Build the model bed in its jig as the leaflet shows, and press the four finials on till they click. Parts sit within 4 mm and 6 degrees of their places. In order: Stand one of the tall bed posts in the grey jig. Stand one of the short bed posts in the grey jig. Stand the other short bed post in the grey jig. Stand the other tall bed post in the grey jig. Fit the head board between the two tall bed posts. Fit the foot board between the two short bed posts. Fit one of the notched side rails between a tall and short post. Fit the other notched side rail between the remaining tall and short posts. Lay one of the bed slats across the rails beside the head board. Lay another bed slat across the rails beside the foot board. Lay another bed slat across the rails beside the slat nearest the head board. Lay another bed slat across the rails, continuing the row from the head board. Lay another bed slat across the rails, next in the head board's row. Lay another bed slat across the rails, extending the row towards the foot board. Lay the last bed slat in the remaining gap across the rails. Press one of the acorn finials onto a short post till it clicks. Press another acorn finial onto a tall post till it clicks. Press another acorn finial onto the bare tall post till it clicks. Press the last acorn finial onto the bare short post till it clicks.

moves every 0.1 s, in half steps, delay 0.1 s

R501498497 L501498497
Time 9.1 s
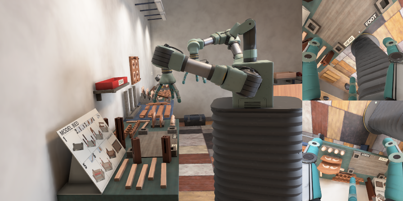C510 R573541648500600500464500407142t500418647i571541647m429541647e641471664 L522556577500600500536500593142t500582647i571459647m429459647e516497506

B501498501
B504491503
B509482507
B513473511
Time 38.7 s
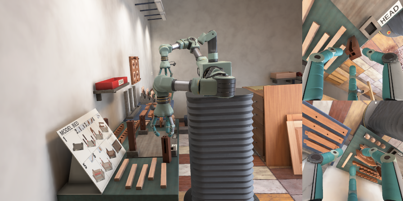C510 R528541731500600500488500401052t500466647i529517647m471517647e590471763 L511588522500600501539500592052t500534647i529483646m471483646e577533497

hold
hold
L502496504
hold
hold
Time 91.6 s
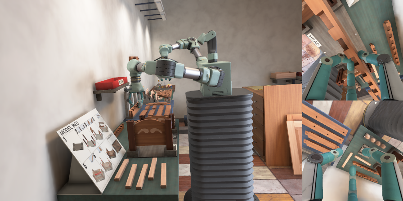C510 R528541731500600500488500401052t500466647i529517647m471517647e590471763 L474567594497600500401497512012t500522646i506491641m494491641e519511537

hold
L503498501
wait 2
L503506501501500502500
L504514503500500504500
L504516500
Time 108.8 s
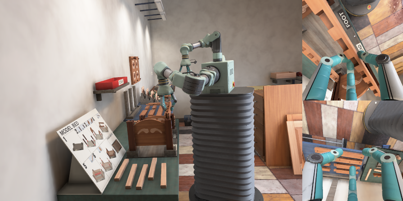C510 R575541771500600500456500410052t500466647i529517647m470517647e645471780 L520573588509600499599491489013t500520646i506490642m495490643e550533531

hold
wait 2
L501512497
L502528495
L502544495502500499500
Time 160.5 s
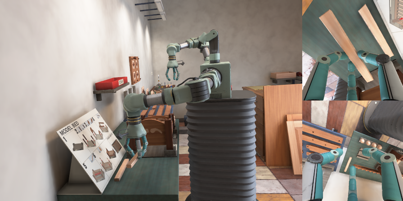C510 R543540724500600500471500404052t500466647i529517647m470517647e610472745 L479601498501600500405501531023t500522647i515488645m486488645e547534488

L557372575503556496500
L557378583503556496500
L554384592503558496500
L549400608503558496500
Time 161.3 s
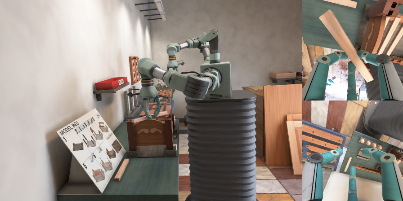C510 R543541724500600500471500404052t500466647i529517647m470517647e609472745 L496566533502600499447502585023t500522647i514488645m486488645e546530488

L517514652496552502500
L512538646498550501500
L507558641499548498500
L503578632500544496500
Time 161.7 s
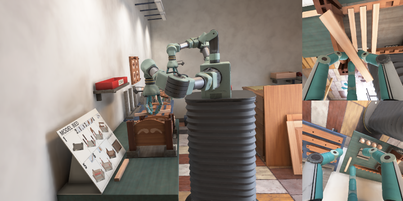C510 R542541724500600500471500404052t500466647i529517647m470517647e609472745 L498569560500600496476504597023t500522647i514488645m486488645e527529499

L500588623500542496500
L499592607500538496500
L500586591502534495500
L500576567503524496500
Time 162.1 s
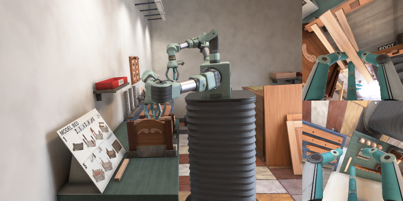C510 R542541725500600500471500404052t500466647i529517647m470517647e609472745 L498585581502600495502505600023t500522647i514488645m486488645e511536514

L501562542501516497500
L501538520
hold
hold
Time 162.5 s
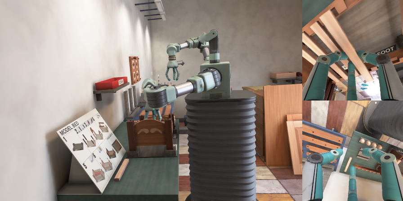C510 R543541725500600500471500404052t500466647i529517647m470517647e610472745 L498596589503600494512505599023t500522647i514488645m486488645e505543523

L502498499
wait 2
L500502500501500502500
L500508500
L500510500
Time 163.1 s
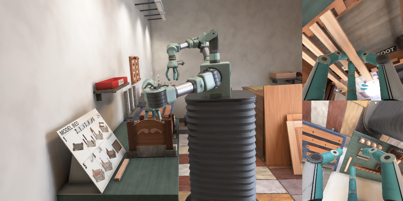C510 R543541725500600500471500404052t500466647i529517647m470517647e610472745 L497596589503600495511505599023t500522647i514488645m486488645e505544523

L500510500
L498508501501502502500
L498506501502502504500
L499504503503500505500
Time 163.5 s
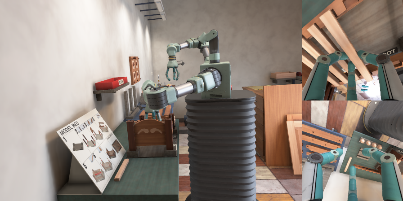C510 R543541725500600500471500404052t500466647i529517647m470517647e610472745 L497598589502600495512505599023t500522647i514488645m486488645e506545523

L502502504501500506500
L503502505
L505500506501500502500
L504502504504500500500
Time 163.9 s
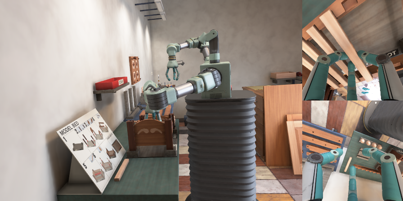C510 R543541724500600500471500404052t500466647i529517647m470517647e610472745 L497599590499600496512504599023t500522647i514488645m486488645e506546523

L504504498511500499500
L504508494515500499500
L503510492517500498500e529526468
L501508493513500498500
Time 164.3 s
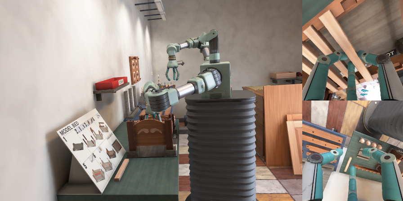C510 R543541725500600500471500404052t500466647i529517647m470517647e610472745 L497601590500600502512498599022t500521647i514488645m487488645e508548520

hold
hold
hold
Lm504506497
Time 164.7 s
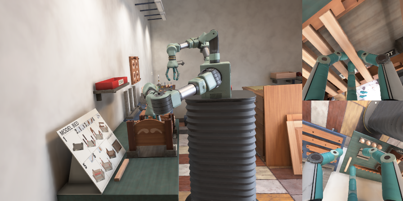C510 R543541724500600500471500404052t500466647i529517647m470517647e610472745 L497602589501600506512494599022t500521647i514488645m487488645e510550517

Lt500494497i499504498m501504498
Lt500501499i505501501m495501501
Lt500506500i509498502m490498502
Lt500506500i510498502m489498502
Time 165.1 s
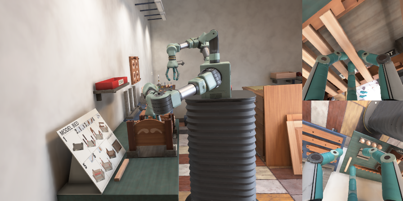C510 R543541725500600500471500404052t500466647i529517647m470517647e610472745 L497602589501600506512494599025t500523647i516488645m485488645e510550517

Li509498502m490498502
Li504499501m496499501
L503494501i501500500m499500500
L502472499500498500500t500499500m501500500
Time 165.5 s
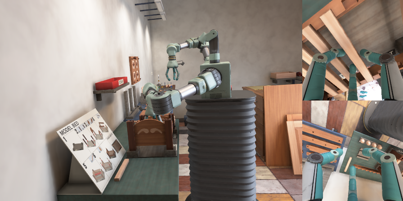C510 R543541725500600500471500404052t500466647i529517647m470517647e610472745 L497602589501600506512494599041t500528647i525486647m475486647e510550517

L500444496500492500500t500503500i503498500m498498500
L491418478500480500500i503498500
L482406455499468498500
L469404428499458498500
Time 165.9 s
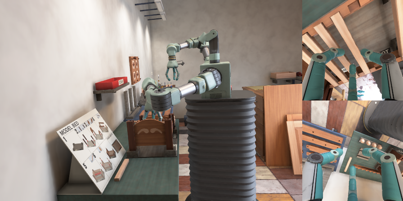C510 R543541725500600500471500404052t500466647i529517647m470517647e610472745 L496592587500600506505494600045t500531647i527485647m474485647e510546517

L460408406498456496500
L454412393498454496500
L452414390496454497500
L451420388497452499500
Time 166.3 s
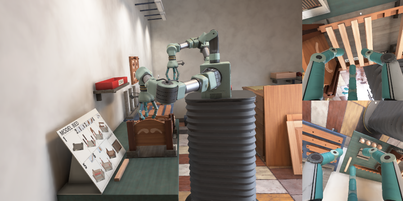C510 R543541724500600500471500404052t500466647i529517647m470517647e610472745 L489576571501600506478495597046t500531647i527484647m473484647e516536508

L450432384497450499500
L446456377497446499500
L444484374496444497500
L444520374496444497500
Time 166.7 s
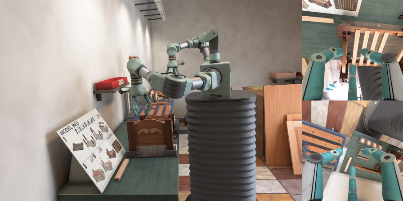C510 R543541724500600500471500404052t500466647i529517647m470517647e610472745 L479565550500600505448496586046t500531647i527484647m473484647e525530501

L447548379497448499500
L450572386496450500500
L454584393496452500500
L455592400496452500500
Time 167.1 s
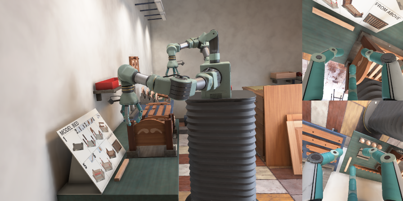C510 R542541724500600500471500404052t500466647i529517647m470517647e610472745 L469574529501600503424498565046t500531647i527484647m473484647e530531497

L458598407496452502500
L464608418496452502500
L471616432496452502500
L479616452496454502500
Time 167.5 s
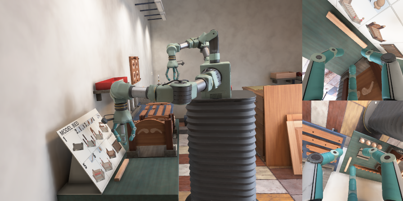C510 R542540724500600500471500404052t500466647i529517647m470517647e610472745 L462593512500600502408500539046t500531647i527484647m473484647e531536496

L487608469496458502500
L495588485498468501500
L499568494498476501500
L502540499499486503500
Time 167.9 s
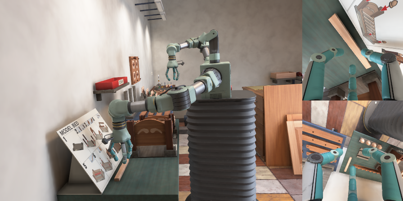C510 R542540724500600500471500404052t500466647i529517647m470517647e610472745 L459612507500600501401500516046t500531647i527484647m473484647e529543498

hold
hold
L503496501500500500500
hold
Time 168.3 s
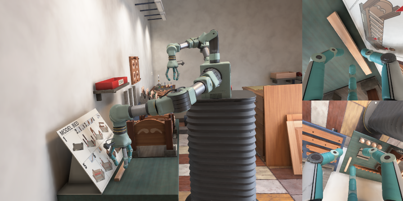C510 R543540724500600500471500404052t500466647i529517647m470517647e610472745 L459616506499600500401499512046t500531647i527484647m473484647e529545499

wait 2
L504498503
L504504503
L504514503
L504520503
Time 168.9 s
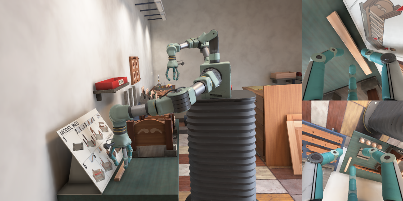C510 R542541724500600500471500404052t500466647i529517647m470517647e610472745 L459616507500600500401500512046t500531647i527484647m473484647e529545499

L503522501
L503518501500498500500
L503514501t500495500i496502500m504503500
Lt500488500i490506500m511506500
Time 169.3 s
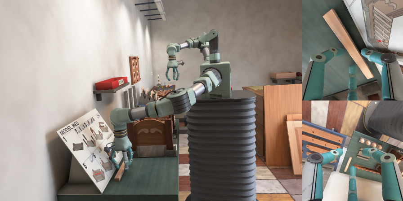C510 R542540724500600500471500404052t500466647i529517647m470517647e610472745 L459620507500600500401500512046t500531647i527484647m473484647e528547499

Li490506500
Lt500496499i495502499m505503498
Lt500495497i493504497m507505496
Lt500492495i491506494m509507494
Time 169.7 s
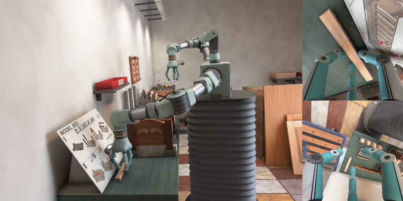C510 R542540724500600500471500404052t500466647i529517647m470517647e610472745 L459621507500600501401500511029t500523647i520488647m481488647e528548500

Lt500491496i493506496m507506496
Lt500490496i495506497m506506497
L503492501500502500500i498506499m503507499
L503470501497506499500
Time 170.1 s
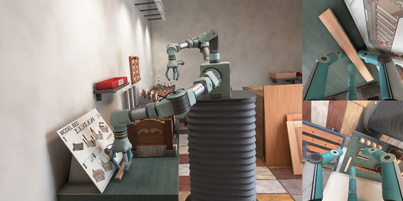C510 R542540724500600500471500404052t500466647i529517647m470517647e610472745 L459622507500600500401500511024t500523646i515489644m485489644e528548500

L503440501497512499500t500491497i494505497m506506496
L503406501497520499500
L503382501500526500500
L503364501500530500500
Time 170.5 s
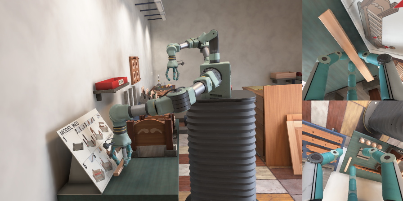C510 R542540724500600500471500404052t500466647i529517647m470517647e610472745 L459613507500600499401500517022t500523646i514489644m487490644e529544499

L503354501500534500500
L501350502499534498500
L503350505499536498500i498505498m503506498
L505350511499536498500
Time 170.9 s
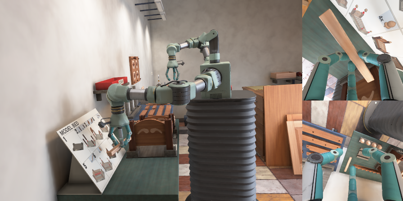C510 R543540724500600500471500404052t500466647i529517647m470517647e610472745 L459589506500600499407500536021t500523646i513489644m488490643e529536497

L511354522499540498500
L523372551499544498500e487436513
L536398582499548498500e495436509
L549440612498548496500e503454505
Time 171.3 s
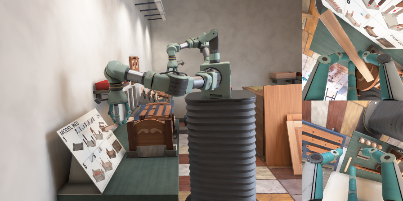C510 R542540724500600500471500404052t500466647i529517647m470517647e609472745 L460564510501600499418501557021t500523646i513489643m488490644e527526499

L556478626498544496500
L559508634498538496500
L559522634501536497500
L559528634501534497500
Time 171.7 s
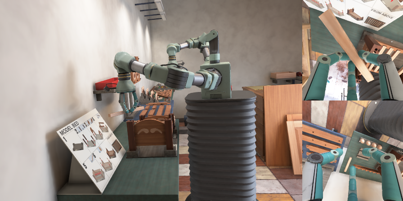C510 R543541724500600500471500404052t500466647i529517647m470517647e610472745 L469558531501600496437504577021t500523646i513489643m488490644e527520500

L559528634501534497500
L560526635502534499500
L560526635502536499500
L560528635503536496500t500490496i499506499
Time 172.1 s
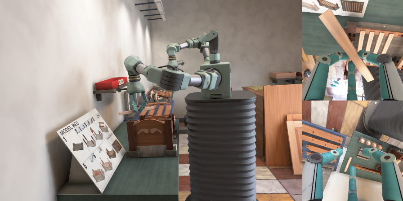C510 R542540724500600500471500404052t500466647i529517647m470517647e610472745 L479563554502600495455505589021t500523646i513489643m488490644e521522504

L557528634503534496500
L557532633503534496500
L557540628501536497500t500491497i497505498m504505498
L553560617501540497500
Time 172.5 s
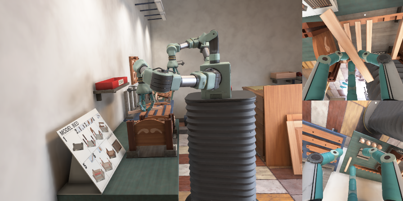C510 R543541724500600500471500404052t500466647i529517647m470517647e610472745 L489568578502600496475505597021t500523646i513490644m488490644e510524516

L548580601501542497500e443556584
L534596573501538497500
L523598547501532497500
L512588521502524499500
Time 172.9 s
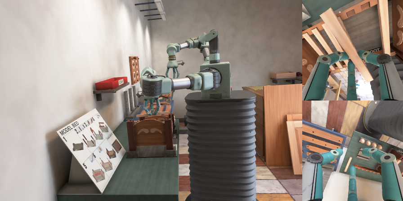C510 R543541725500600500471500404052t500466647i529517647m470517647e610472745 L497582597503600494500506600021t500523647i513490644m488489644e500532531

L508570507502518499500
L504542500
hold
Lm503506498
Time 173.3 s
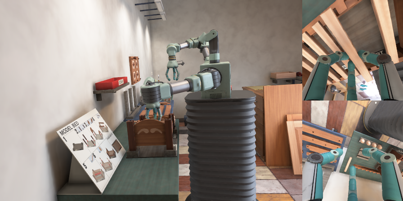C510 R543541725500600500471500404052t500466647i529517647m470517647e610472745 L499595600503600494512505599021t500523647i513490644m488489644e499540533

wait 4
L501496497
hold
hold
hold
